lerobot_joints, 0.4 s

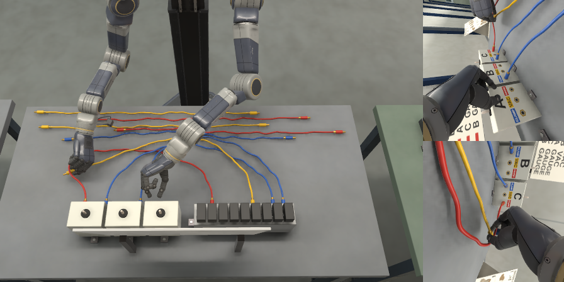R joints 67 17 -56 95 8 -42 -56, 564 -393 46, 44 -66 -60, 84 53 3, 1, tips 16 35 124, 16 59 125, 7 44 66, -10 42 59, -22 41 53. L joints -3 53 -41 58 44 -43 -73, 679 -95 114, 73 -3 -68, 0 100 -4, 7, tips 15 -31 124, 15 -63 126, 6 -44 74, -9 -40 66, -21 -39 59. Torso joints 608. Base. Camera 1076 81 1202, -47 1 -88, 1 100 0
{"right_j1.pos": 67.2, "right_j2.pos": 17.0, "right_j3.pos": -56.4, "right_j4.pos": 95.1, "right_j5.pos": 7.6, "right_j6.pos": -41.8, "right_j7.pos": -56.3, "right_grip.pos": 1, "right_thumb_x.pos": 15.5, "right_thumb_y.pos": 35.0, "right_thumb_z.pos": 123.7, "right_index_x.pos": 15.8, "right_index_y.pos": 59.0, "right_index_z.pos": 124.9, "right_middle_x.pos": 6.9, "right_middle_y.pos": 43.7, "right_middle_z.pos": 66.0, "right_ring_x.pos": -10.1, "right_ring_y.pos": 41.7, "right_ring_z.pos": 58.8, "right_little_x.pos": -21.9, "right_little_y.pos": 40.9, "right_little_z.pos": 53.4, "left_j1.pos": -2.9, "left_j2.pos": 53.2, "left_j3.pos": -41.0, "left_j4.pos": 58.2, "left_j5.pos": 44.1, "left_j6.pos": -43.5, "left_j7.pos": -72.6, "left_grip.pos": 7, "left_thumb_x.pos": 14.6, "left_thumb_y.pos": -31.2, "left_thumb_z.pos": 124.5, "left_index_x.pos": 15.4, "left_index_y.pos": -62.7, "left_index_z.pos": 125.8, "left_middle_x.pos": 6.2, "left_middle_y.pos": -43.6, "left_middle_z.pos": 73.9, "left_ring_x.pos": -9.5, "left_ring_y.pos": -40.5, "left_ring_z.pos": 65.7, "left_little_x.pos": -21.5, "left_little_y.pos": -38.7, "left_little_z.pos": 59.2, "t1.pos": 607.9, "forward.pos": 0.0, "left.pos": 0.0, "turn_left.pos": 0.0}

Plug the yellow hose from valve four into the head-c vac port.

{"right_j1.pos": 66.8, "right_j2.pos": 27.9, "right_j3.pos": -56.1, "right_j4.pos": 82.5, "right_j5.pos": 18.5, "right_j6.pos": -38.5, "right_j7.pos": -55.0, "right_grip.pos": 0, "right_thumb_x.pos": 15.7, "right_thumb_y.pos": 42.6, "right_thumb_z.pos": 122.5, "right_index_x.pos": 16.8, "right_index_y.pos": 53.4, "right_index_z.pos": 123.1, "right_middle_x.pos": 6.9, "right_middle_y.pos": 44.4, "right_middle_z.pos": 63.9, "right_ring_x.pos": -10.1, "right_ring_y.pos": 42.7, "right_ring_z.pos": 57.3, "right_little_x.pos": -21.3, "right_little_y.pos": 41.2, "right_little_z.pos": 52.8, "left_j1.pos": -2.8, "left_j2.pos": 53.2, "left_j3.pos": -41.0, "left_j4.pos": 58.5, "left_j5.pos": 43.9, "left_j6.pos": -43.6, "left_j7.pos": -72.4, "left_grip.pos": 7, "left_thumb_x.pos": 14.9, "left_thumb_y.pos": -30.5, "left_thumb_z.pos": 124.4, "left_index_x.pos": 14.7, "left_index_y.pos": -63.4, "left_index_z.pos": 125.9, "left_middle_x.pos": 5.8, "left_middle_y.pos": -43.1, "left_middle_z.pos": 73.3, "left_ring_x.pos": -9.5, "left_ring_y.pos": -40.5, "left_ring_z.pos": 65.6, "left_little_x.pos": -21.1, "left_little_y.pos": -38.8, "left_little_z.pos": 58.7, "t1.pos": 607.3, "forward.pos": 0.1, "left.pos": 0.1, "turn_left.pos": 0.0}
